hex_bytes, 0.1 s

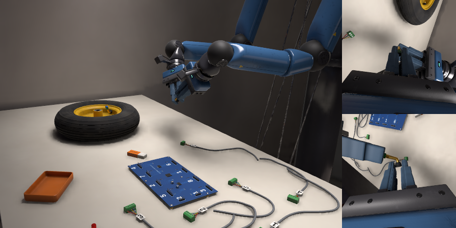R 31 275 1085, 6 71 -71, -82 44 36, 14. L 39 247 1044, -47 68 57, -32 -73 61, 9. Base. Camera 1222, 1 29 96, 100 -2 0

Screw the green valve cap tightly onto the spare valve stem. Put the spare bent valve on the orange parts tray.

800800800800800800FFF8008008008047F880DBEC800800800
